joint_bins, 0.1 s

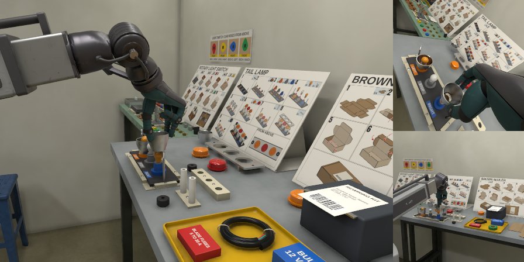R joints -14 103 61 24 -72 -33, 621 230 113, -3 6 -100, 68 73 2, 44, tips 15 16 122, 24 77 123, 6 73 122, -8 28 64, -17 31 56. Torso joints 510. Base. Camera 638 -459 282, 10 97 -23, 100 -9 3

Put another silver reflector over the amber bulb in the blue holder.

128 127 127 129 129 127 81 128 128 128 128 128 128 128 128 128 128 128 128 128 128 128 128 128 128 128
